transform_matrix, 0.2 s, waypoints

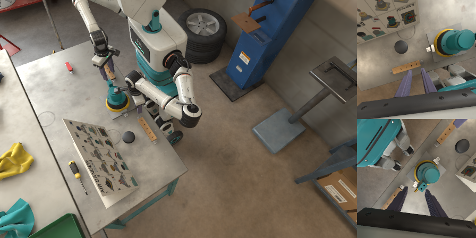R 337 -44 193, 1 1 -100, 85 53 1, 59. L 299 228 167, 0 0 -100, -15 -99 0, 31. Base. Camera 526 801 1203, -32 -34 -88, -83 56 8
right matrix: -0.529 0.849 0.010 0.337 0.849 0.529 0.008 -0.044 0.002 0.013 -1.000 0.193; gripper: 0.059
left matrix: 0.988 -0.154 0.001 0.299 -0.154 -0.988 -0.002 0.228 0.001 0.002 -1.000 0.167; gripper: 0.031
base: 0.000 0.000 0.000

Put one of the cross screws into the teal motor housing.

right matrix: -0.563 0.827 0.002 0.305 0.827 0.563 0.004 -0.208 0.002 0.004 -1.000 0.175; gripper: 0.025
left matrix: 0.988 -0.154 0.001 0.299 -0.154 -0.988 -0.001 0.228 0.001 0.000 -1.000 0.167
